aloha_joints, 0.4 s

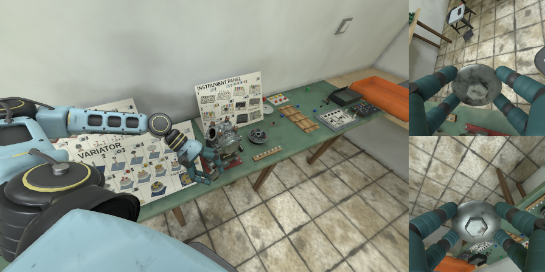R joints -19 92 37 127 90 -87 -51, 421 -342 1140, 34 0 -94, 1 100 0, 40, tips 19 -28 130, 19 27 130, -19 28 130, -19 -29 130. L joints 54 89 -77 134 128 -40 -31, 328 136 1027, 5 -82 -57, -69 38 -62, 40, tips 19 28 130, 19 -29 130, -19 -28 130, -19 28 130. Torso joints 768. Base. Head 31 49. Camera 117 42 1466, 56 34 -75, 52 -85 0
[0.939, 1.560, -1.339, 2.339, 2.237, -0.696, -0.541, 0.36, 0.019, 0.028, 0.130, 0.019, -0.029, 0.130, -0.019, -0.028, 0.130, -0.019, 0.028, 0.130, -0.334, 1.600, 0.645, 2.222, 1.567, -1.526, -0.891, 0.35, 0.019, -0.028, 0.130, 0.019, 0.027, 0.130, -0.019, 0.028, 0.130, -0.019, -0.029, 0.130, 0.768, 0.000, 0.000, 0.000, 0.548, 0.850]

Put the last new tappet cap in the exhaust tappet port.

[0.939, 1.560, -1.339, 2.338, 2.237, -0.697, -0.541, 0.22, 0.018, 0.004, 0.122, 0.021, 0.010, 0.112, -0.017, 0.010, 0.112, -0.017, -0.010, 0.112, -0.335, 1.601, 0.645, 2.221, 1.568, -1.525, -0.891, 0.22, 0.017, -0.007, 0.124, 0.025, -0.009, 0.114, -0.013, -0.009, 0.113, -0.013, 0.009, 0.112, 0.768, 0.041, -0.053, 0.184, 0.548, 0.850]
